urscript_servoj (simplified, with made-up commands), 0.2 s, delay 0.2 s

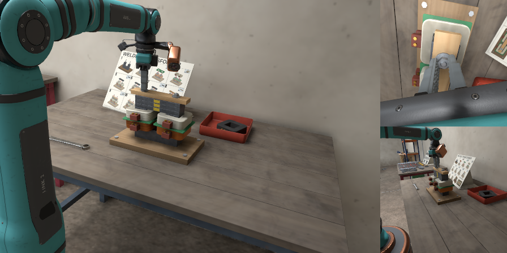R joints -14 -4 100 0 85 72, 596 132 224, -1 0 -100, 85 52 -1, 17. Camera -224 -523 520, 81 44 -39, 51 -86 8
servoj([-0.2397, -0.0757, 1.7408, 0.0030, 1.4812, 1.2588])
rq_move(216)

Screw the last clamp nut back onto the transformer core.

servoj([-0.2378, -0.0751, 1.7406, 0.0032, 1.4784, 2.2624])
rq_move(226)
